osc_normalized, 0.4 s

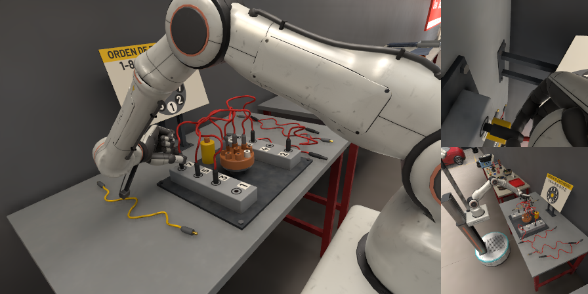R 735 -149 928, -31 -85 -42, 93 -36 4, 0, tips 25 50 154, 26 80 156, 9 62 93, -14 58 82, -30 58 75. Base. Camera 97 366 1328, 61 -67 -43, -76 -64 -7

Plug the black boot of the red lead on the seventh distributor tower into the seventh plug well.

[-0.006, -0.002, -0.061, 0.000, 0.000, 0.000, 1.00, 0.000, 0.000, 0.000, 0.000, 0.000, 0.000, 0.000, 0.014, -0.012, 0.003, 0.011, -0.010, -0.003, 0.002, -0.007, 0.000, 0.000, 0.000]
